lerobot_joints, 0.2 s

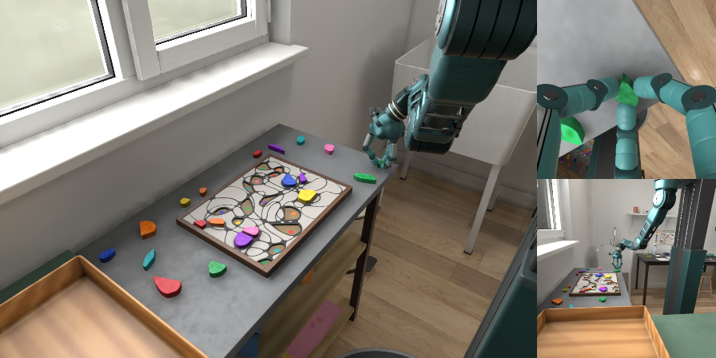R joints 69 31 62 40 -93 91, 315 -412 802, 0 0 -100, -93 -38 0, 16, tips 0 -16 152, 14 8 152, -14 8 151. Torso joints 692. Base. Camera -17 576 1447, 49 -65 -58, -80 -60 -1
{"j1.pos": 68.8, "j2.pos": 31.2, "j3.pos": 62.0, "j4.pos": 40.0, "j5.pos": -93.1, "j6.pos": 91.4, "grip.pos": 11, "thumb_x.pos": 0.0, "thumb_y.pos": -16.2, "thumb_z.pos": 151.5, "index_x.pos": 14.0, "index_y.pos": 8.1, "index_z.pos": 151.7, "middle_x.pos": -14.0, "middle_y.pos": 8.1, "middle_z.pos": 151.5, "t1.pos": 692.4, "forward.pos": 0.0, "left.pos": 0.0, "turn_left.pos": 0.0}

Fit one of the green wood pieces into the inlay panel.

{"j1.pos": 68.1, "j2.pos": 29.1, "j3.pos": 71.3, "j4.pos": 40.4, "j5.pos": -98.3, "j6.pos": 96.3, "grip.pos": 1, "thumb_x.pos": 0.0, "thumb_y.pos": -14.4, "thumb_z.pos": 150.8, "index_x.pos": 12.0, "index_y.pos": 6.9, "index_z.pos": 150.6, "middle_x.pos": -12.4, "middle_y.pos": 7.1, "middle_z.pos": 150.5, "t1.pos": 692.3, "forward.pos": 0.0, "left.pos": 0.0, "turn_left.pos": 0.0}
